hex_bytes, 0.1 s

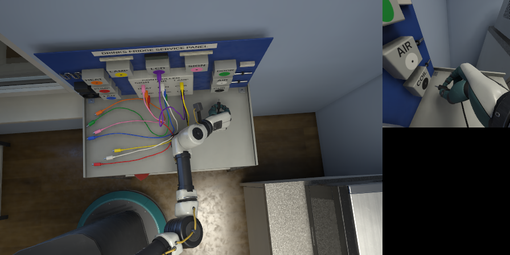R 109 1175 291, 2 75 66, 100 0 -2, 2, tips 17 34 124, 16 57 125, 7 45 63, -11 42 56, -22 42 51. Base. Camera 1270, 0 98 18, 100 0 0

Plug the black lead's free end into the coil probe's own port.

828806833800800800FFF800800800800800800800800800800800800800800800800800800
